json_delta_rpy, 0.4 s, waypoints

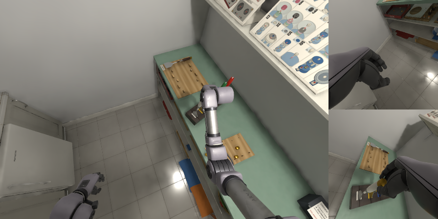R 599 -292 322, 0 -1 -100, 100 -7 0, 22, tips 15 29 124, 22 65 125, 5 66 125, -11 40 66, -27 37 60. L 195 337 214, -21 -1 -98, -98 4 21, 26, tips 15 -26 124, 22 -68 126, 5 -68 126, -11 -40 66, -27 -38 59. Base. Camera 222 -7 993, 44 -5 -90, -11 -99 0

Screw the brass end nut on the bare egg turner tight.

{"right": {"position": {"x": 0.9, "y": 0.6, "z": 0.6}, "rotation": {"roll": 0.5, "pitch": 0.0, "yaw": -2.0}, "grip": 0.05, "thumb": {"thumb_x": 0.4, "thumb_y": 5.3, "thumb_z": -1.7}, "index": {"index_x": -0.2, "index_y": -4.6, "index_z": -1.1}, "middle": {"middle_x": 0.0, "middle_y": -3.2, "middle_z": -0.4}, "ring": {"ring_x": -0.2, "ring_y": 0.0, "ring_z": 0.2}, "little": {"little_x": -0.3, "little_y": -0.1, "little_z": -0.9}}, "left": {"position": {"x": 0.1, "y": -0.2, "z": 0.0}, "rotation": {"roll": 0.1, "pitch": 0.0, "yaw": 0.0}, "thumb": {"thumb_x": 0.0, "thumb_y": 0.1, "thumb_z": 0.0}, "index": {"index_x": 0.2, "index_y": 0.0, "index_z": 0.0}, "middle": {"middle_x": 0.0, "middle_y": -0.1, "middle_z": 0.0}, "ring": {"ring_x": -0.2, "ring_y": 0.0, "ring_z": -0.5}, "little": {"little_x": -0.3, "little_y": -0.1, "little_z": -0.6}}, "base": {"forward": -0.2, "left": -0.2, "turn_left": 0.0}}
